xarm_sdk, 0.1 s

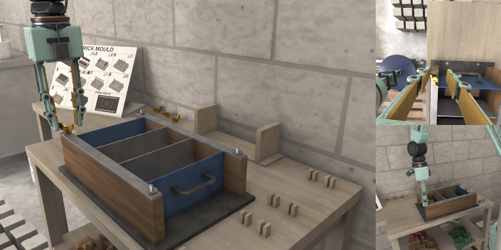R 550 211 152, 0 -1 -100, 98 -20 0, 48. Base. Camera 163 -610 448, 68 65 -35, 69 -73 -2
arm.set_servo_cartesian([550.1, 211.2, 152.4, 180.0, 0.8, 78.6])
arm.set_gripper_position(234)
base.move(0.0, 0.0, 0.0)

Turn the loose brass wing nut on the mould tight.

arm.set_servo_cartesian([573.1, 222.3, 151.4, 180.2, -0.2, 82.6])
base.move(-0.1, 0.1, 0.0)
